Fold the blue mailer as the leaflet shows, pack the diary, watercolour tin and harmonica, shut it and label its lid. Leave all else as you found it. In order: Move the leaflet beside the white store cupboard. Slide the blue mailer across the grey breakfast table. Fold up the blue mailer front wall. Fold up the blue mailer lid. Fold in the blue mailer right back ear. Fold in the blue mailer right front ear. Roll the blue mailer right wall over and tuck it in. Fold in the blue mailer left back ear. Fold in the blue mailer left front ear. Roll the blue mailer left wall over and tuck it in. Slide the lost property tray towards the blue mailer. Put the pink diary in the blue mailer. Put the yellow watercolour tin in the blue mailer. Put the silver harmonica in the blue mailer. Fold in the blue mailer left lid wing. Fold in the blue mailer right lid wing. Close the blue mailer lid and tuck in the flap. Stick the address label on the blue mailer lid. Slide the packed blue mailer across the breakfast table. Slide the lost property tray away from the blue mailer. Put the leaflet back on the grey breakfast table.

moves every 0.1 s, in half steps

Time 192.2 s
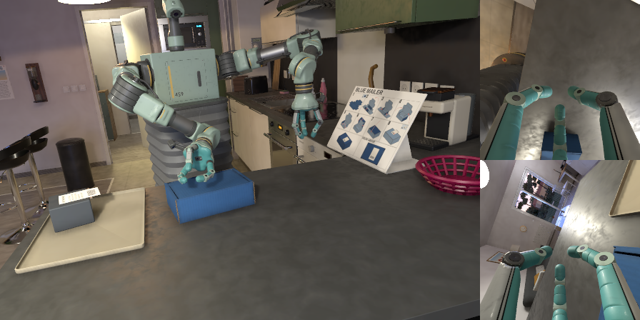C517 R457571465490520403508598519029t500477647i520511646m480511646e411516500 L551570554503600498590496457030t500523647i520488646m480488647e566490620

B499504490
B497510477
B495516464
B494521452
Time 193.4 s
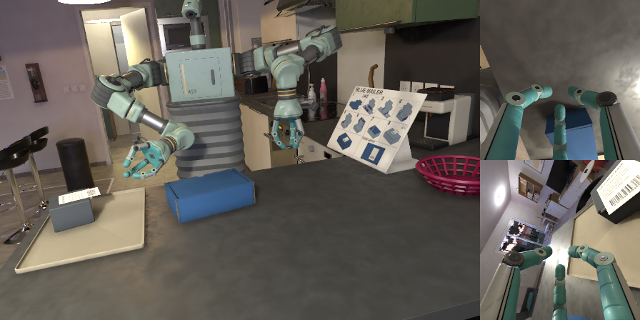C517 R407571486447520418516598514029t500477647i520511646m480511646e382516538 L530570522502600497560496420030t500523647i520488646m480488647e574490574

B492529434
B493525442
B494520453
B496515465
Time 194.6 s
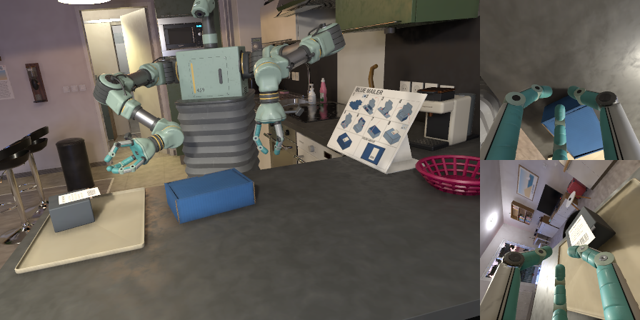C517 R388571502431520431518598510029t500477647i520511646m480511646e376515558 L517570511501600497542496409030t500523647i520488646m480488647e571490553

hold
hold
R490526512498500502500
R484554520497502505500
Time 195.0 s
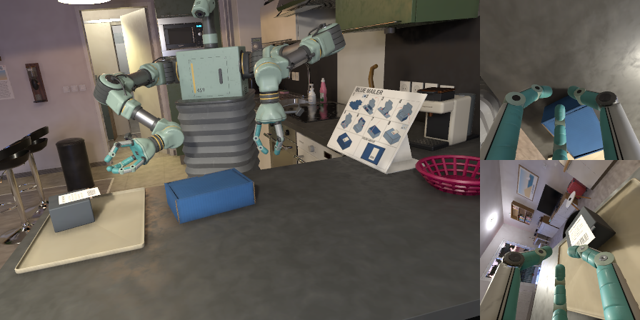C517 R388572502431520431518598510029t500477647i520511646m480511646e376516558 L516570511501600497542496409030t500523647i520488646m480488647e571490553

R478572521496502509500
R476566511494502511500
R473554497493500514500e510562510
R473544487491500514500e509562512
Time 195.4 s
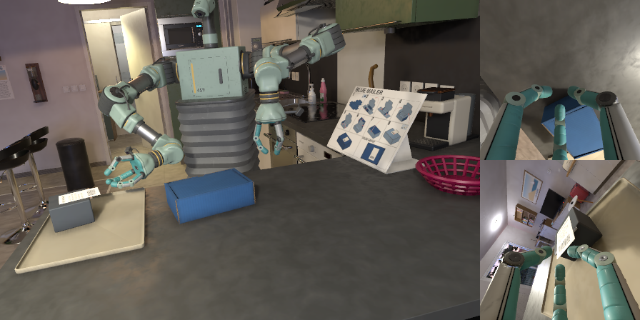C517 R384584504429513431511599507029t500477647i520511646m480511646e377528559 L517570511501600497542496409030t500523647i520488646m480488647e571490553

R481526488492500512500e508542509
R489512496e505524505
Re504504499
hold
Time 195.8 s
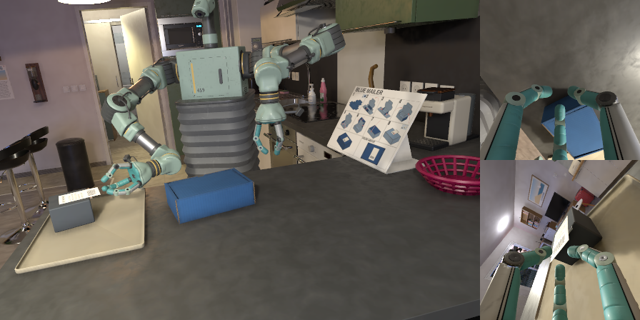C517 R381588502428507431506600503029t500477647i520511646m480511646e378534561 L516570511501600497542496409030t500523647i520488646m480488647e571490553

hold
R501496504
hold
R493498497498500502500
R483502487497500505500e499510504
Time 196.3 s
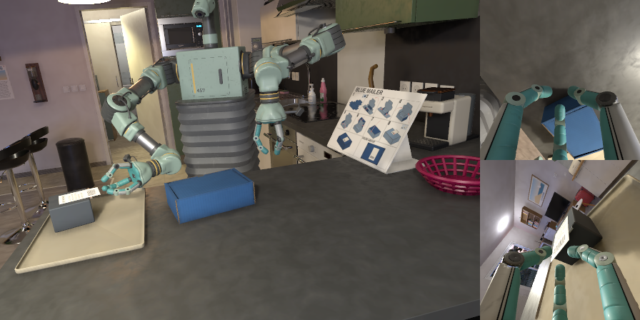C517 R381588502428506431506600503029t500477647i520511646m480511646e378533561 L517570511501600497542496409030t500523647i520488646m480488647e571490553

R473504479495500507500e496520509
R471506477495500507500e492524512
R472504481e494518509
R476502485497498505500e499510504
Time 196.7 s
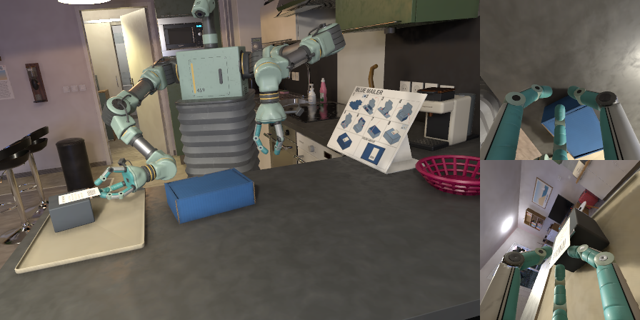C517 R377589497428502431502600501029t500477647i520511646m480511646e376537563 L516570511501600497542496409030t500523647i520488646m480488647e571490553

R483500489e500506502
R491498496
hold
R498496502
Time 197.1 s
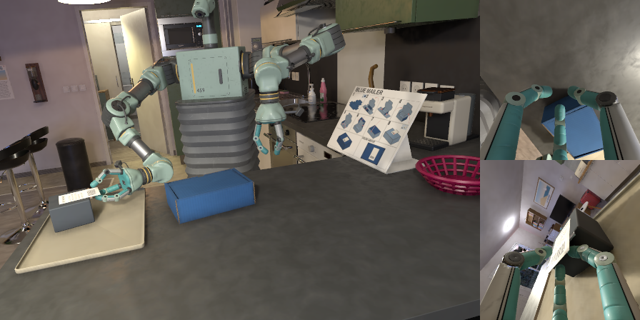C517 R375589495428500430500600500029t500477647i520511646m480511646e375538563 L516570511501600497542496409030t500523647i520488646m480488647e571490553

hold
hold
Rt500505500i496498500m504498500
hold
Rt500505500i496498500m504497500
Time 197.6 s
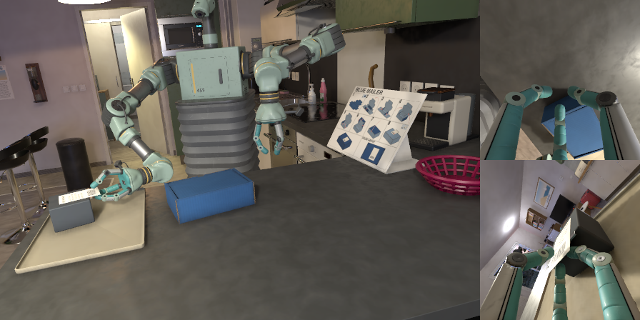C517 R375589495428500430500600500022t500482647i517510646m483510647e376538563 L516570511501600497542496409030t500523647i520488646m480488647e571490553

Rt500505500i496498500m504497500
Rt500505500i496498500m504497500
Rt500505500i496498500m505498500
Rt500505500i496497500m505498500
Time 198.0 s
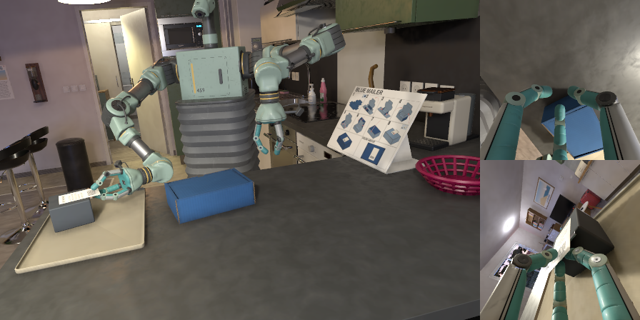C517 R375589495428500430500600500011t500488647i512507647m488507647e376538563 L516570511501600497542496409030t500523647i520488646m480488647e571490553

Rt500505500i496497500m505498500
Rt500505500i496497500m505497500
Rt500505500i496498500m505497500
Rt500500499i495497500m505496500
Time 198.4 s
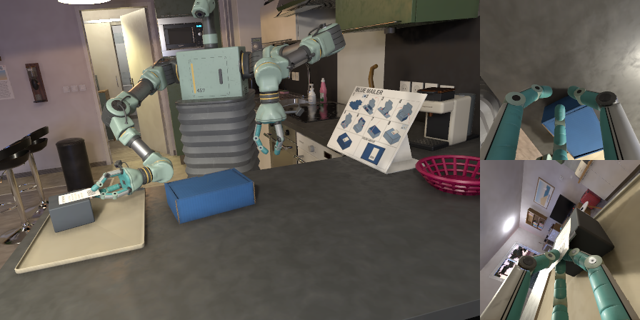C517 R375589495428500430500600500003t500491648i509505647m492506648e376538563 L517570511501600497542496409030t500523647i520488646m480488647e571490553

Rt500504498i496498498m505497497
Rt500508496i493495495m509494494
Rt500512494i489493492m513493490
hold
hold
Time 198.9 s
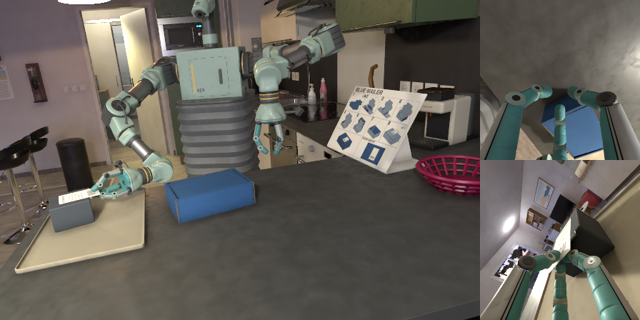C517 R375589495428500430500600500000t500492647i506504646m494504646e376538563 L516570511501600497542496409030t500523647i520488646m480488647e571490553

hold
R504490507502500498500
R506482509505500493500e486492503
R506470509508500488500e475484505
R506458509509500484500e466470505
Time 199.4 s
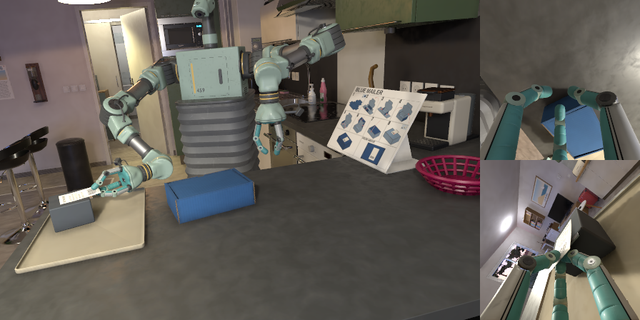C517 R375587496428504430504600502000t500492647i506504646m494504646e373536564 L516570511501600497542496409030t500523647i520488646m480488647e571490553

R499438504509500484500m511493493
R494424499508500482500
R500420498509494484500
R516428501507484486500
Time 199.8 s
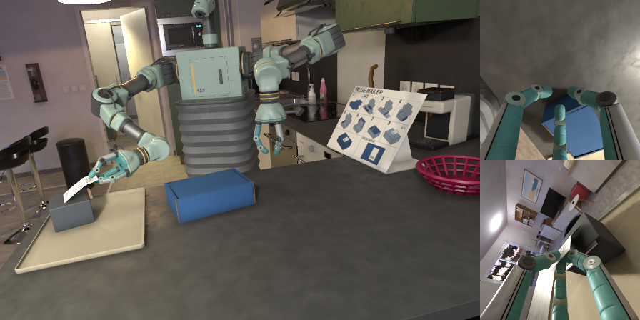C517 R375576495430516430514599508000t500492647i506504646m494504646e365526564 L517570511501600497542496409030t500523647i520488646m480488647e571490553

R553450507505466493500e482442500
R587468515502450498500e497452495
R612482519500438500500e501470496
R621486522498434500500e493492504
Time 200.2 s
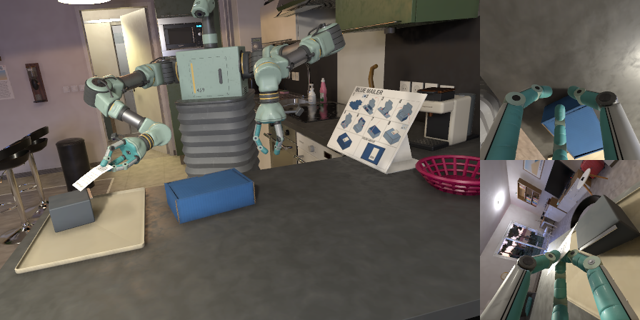C517 R389569496452520415514598514000t500492647i506504646m494504646e362517565 L516570511501600497542496409030t500523647i520488646m480488647e571490553

R623490521498432500500e491500506
R623494519498432500500e489502506
R622496517498432500500e491504506
R622500517498430500500e488508509 L492498500
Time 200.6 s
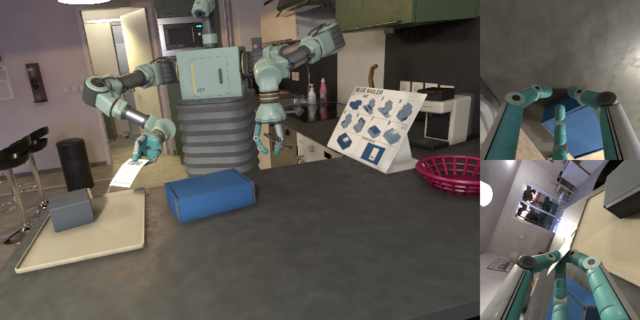C517 R412568499490519402507598518000t500492647i506504646m494504646e360518566 L516570511501600497542496409030t500523647i520488646m480488647e571490553

R622500517498430500500e489510508 L465498487
R622500517498430500500e498504502 L431500473
R622502515498430500500e509496494 L406500462
R619504512498432500500e518494488 L397502458500502500500
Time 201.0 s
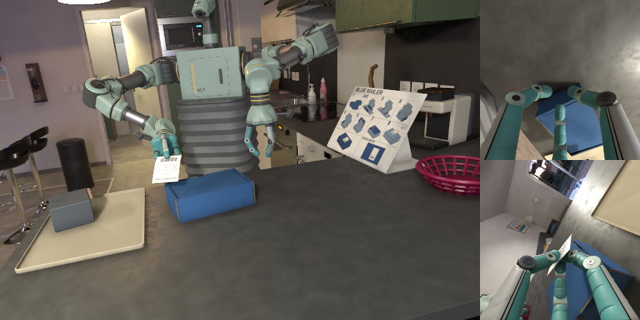C517 R436568502531518407499598518000t500492647i506504646m494504646e360519566 L507571507501600497542496409030t500523647i520488646m480488647e562490547

R606510511498438500500e522502487 L397502458
R588520510498450500500e520514490 L400502460
R555536509500468500500e523526491 L400500462
R526550507 L400500462500502500500
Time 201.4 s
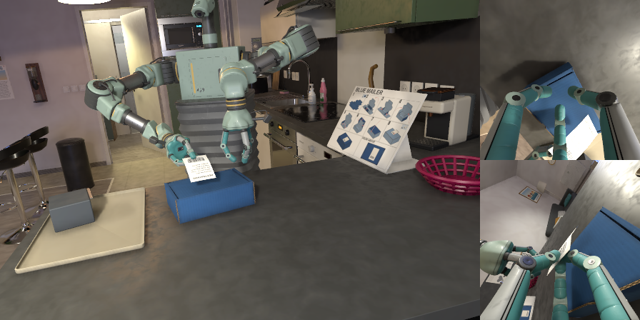C517 R454572504559517421493598516000t500492647i506504646m494504646e363521564 L489572499501600497541497409030t500523647i520488646m480488647e544491539

R505550505506496501500 L400502460
R497544505511500504500 L399500458
R495534507520500510500e507492494 L400502460
R496526509527500513500e505476493 L406500462
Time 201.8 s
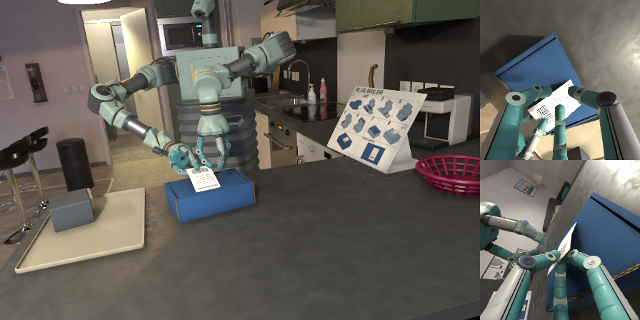C517 R454581504560523423491597522000t500492647i506504646m494504646e365524564 L471572491502600498541497409030t500523647i520488646m480488647e524494534

R498514509522500510500e505476493 L436500477
Re505486495
L496498501
hold
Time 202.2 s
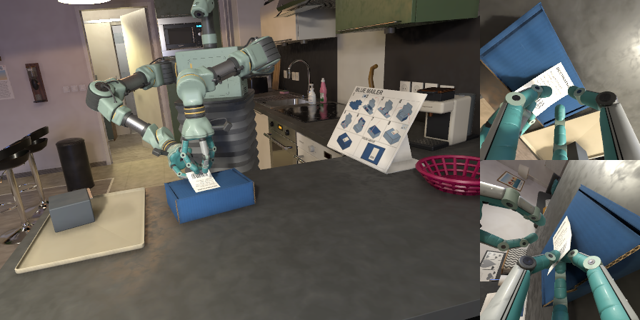C517 R453583505559533426487594532000t500492647i506504646m494504646e365521563 L462573488502600497541497409030t500523647i520488646m480488647e515497533

hold
hold
hold
R500496500 L502498502
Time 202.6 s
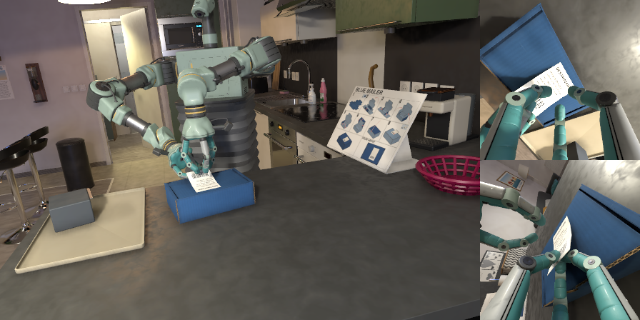C517 R454583505559533426487594532000t500492647i506504646m494504646e365521563 L462573488501600497541497409030t500523647i520488646m480488647e515497533

R502496500
hold
hold
hold
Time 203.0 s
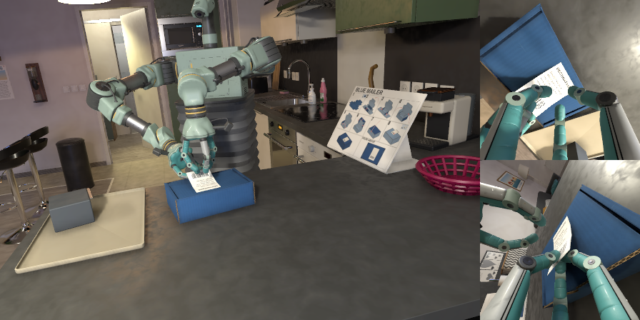C517 R454583505559533426487594532000t500492647i506504646m494504646e365521563 L463573487501600497541497409030t500523647i520488646m480488647e515497533

hold
L501518506
L500540508
L498558511
L498556511
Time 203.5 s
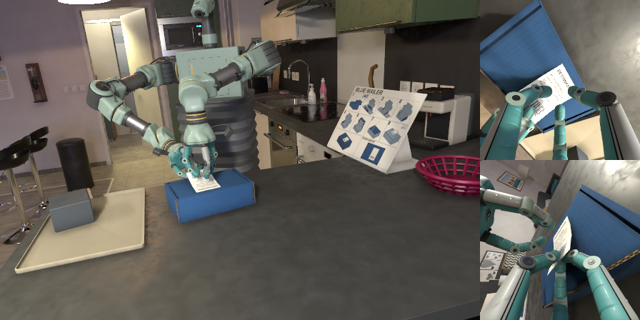C517 R454583505559533426487594532000t500492647i506504646m494504646e365521563 L462579488501600497541497409030t500523647i520488646m480488647e515500533

L498544509
L499530506
L501520504
L501516504e488514500
